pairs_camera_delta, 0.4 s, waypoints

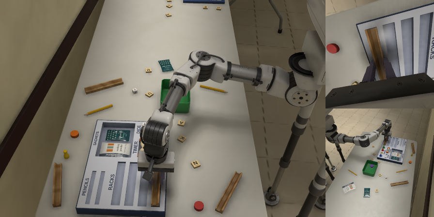R -20 232 1212, 0 72 69, -100 -3 3, 24. Base. Camera 1056, 1 -73 -69

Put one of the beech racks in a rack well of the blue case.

position x=+0 y=+6 z=+5 rotation rx=-0.1 ry=+0.1 rz=-0.1 grip=-24 | base forward=+0 left=+0 turn_left=+0.0
